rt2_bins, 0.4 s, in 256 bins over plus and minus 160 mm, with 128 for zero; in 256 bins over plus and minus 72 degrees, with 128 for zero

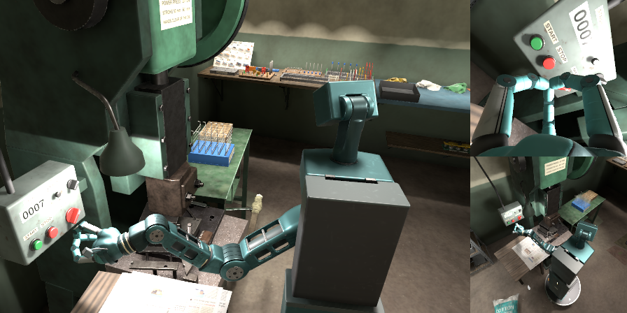R -70 714 1085, 20 98 -7, 86 -14 50, 0, tips 0 -7 137, 7 4 138, -7 4 138. Base. Camera -746 190 1754, 88 10 -47, 12 -99 3

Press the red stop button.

0 134 160 125 128 128 129 255 128 128 128 128 128 128 128 128 128 128 128 128
